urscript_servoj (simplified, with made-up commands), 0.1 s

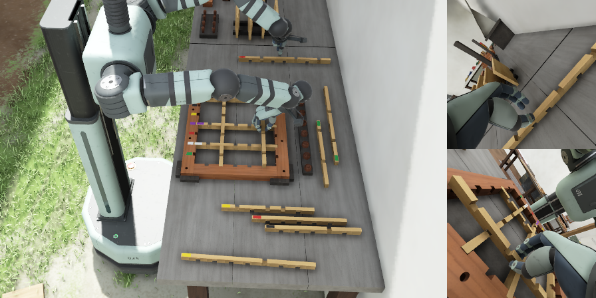R joints 99 -7 17 42 -31 -97 -135, 500 -61 38, -6 7 -100, -100 -1 6, 7, tips 13 28 104, 20 48 106, 6 48 105, -9 36 47. L joints 112 6 17 66 65 -24 49, 575 351 54, 0 2 -100, -1 -100 -2, 17, tips 12 -25 104, 20 -55 105, 6 -54 105, -8 -34 55. Torso joints 637. Base. Camera 397 -1126 1160, -2 65 -76, 100 4 1
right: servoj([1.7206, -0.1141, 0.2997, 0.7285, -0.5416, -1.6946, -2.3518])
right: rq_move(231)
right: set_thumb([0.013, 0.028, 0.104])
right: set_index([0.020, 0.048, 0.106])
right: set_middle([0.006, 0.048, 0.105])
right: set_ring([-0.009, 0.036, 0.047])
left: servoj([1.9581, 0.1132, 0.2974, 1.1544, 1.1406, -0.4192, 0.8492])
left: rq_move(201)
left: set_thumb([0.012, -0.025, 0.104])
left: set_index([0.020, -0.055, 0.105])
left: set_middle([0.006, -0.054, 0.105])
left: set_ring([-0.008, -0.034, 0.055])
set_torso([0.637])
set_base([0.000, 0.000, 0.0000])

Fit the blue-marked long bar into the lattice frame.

right: servoj([1.6971, -0.1168, 0.3085, 0.6835, -0.5304, -1.7235, -2.3737])
right: rq_move(255)
right: set_thumb([0.014, 0.038, 0.101])
right: set_index([0.019, 0.043, 0.104])
right: set_middle([0.005, 0.043, 0.103])
left: servoj([1.9566, 0.1124, 0.2967, 1.1518, 1.1405, -0.4204, 0.8483])
left: rq_move(200)
left: set_middle([0.006, -0.055, 0.104])
